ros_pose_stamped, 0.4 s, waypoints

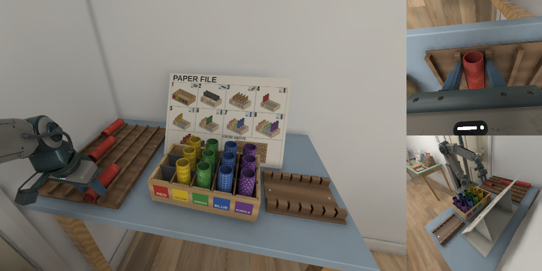R 337 82 26, 27 3 -96, -11 99 0, 44. Camera 95 -320 427, 80 26 -54, 30 -95 -1
pose: {position: {x: 0.3368, y: 0.0825, z: 0.0263}, orientation: {x: -0.057, y: 0.989, z: 0.008, w: 0.138}}
gripper: {position: 0.0438}

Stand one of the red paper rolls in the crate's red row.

pose: {position: {x: 0.3368, y: 0.0825, z: 0.0252}, orientation: {x: -0.056, y: 0.989, z: 0.009, w: 0.138}}
gripper: {position: 0.0238}
